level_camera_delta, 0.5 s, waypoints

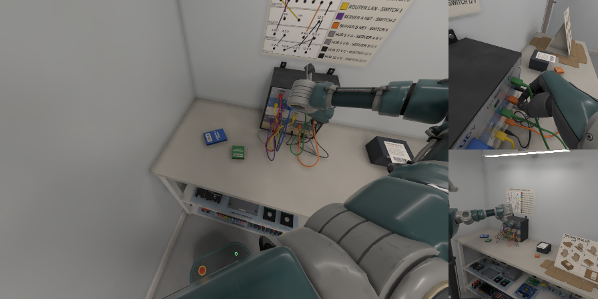R 366 450 493, 15 85 50, 97 -5 -22, 0, tips 13 44 124, 16 54 125, 6 43 66, -10 42 59, -21 41 53. Base. Camera 631, 0 82 58, 100 0 0

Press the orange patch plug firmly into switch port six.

R498499501500499500510t503486500i499510500m500501510r500498507l500499506 B500500500
